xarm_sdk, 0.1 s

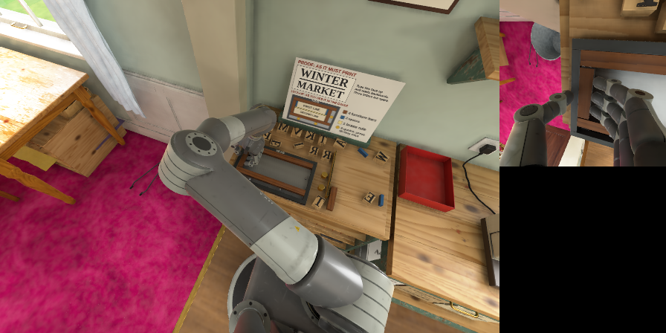R 496 390 48, 0 25 -97, -1 -97 -25, 31, tips 0 -29 176, 30 26 178, 0 26 178, -30 26 178. Base. Camera 2 180 878, 46 17 -87, 35 -94 0
arm.set_servo_cartesian([495.7, 390.5, 48.0, -165.4, 0.0, -0.5])
arm.set_gripper_position(174)
arm.move_thumb(0.0, -28.5, 175.8)
arm.move_index(30.3, 26.3, 178.2)
arm.move_middle(0.0, 26.0, 177.8)
arm.move_ring(-30.3, 26.3, 178.1)
base.move(0.0, 0.0, 0.0)

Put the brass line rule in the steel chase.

arm.set_servo_cartesian([495.5, 389.4, 51.1, -165.3, 0.0, -0.5])
arm.move_thumb(0.0, -29.0, 175.8)
arm.move_index(30.3, 26.1, 178.1)
arm.move_middle(0.0, 26.1, 177.8)
arm.move_ring(-30.3, 25.9, 178.0)
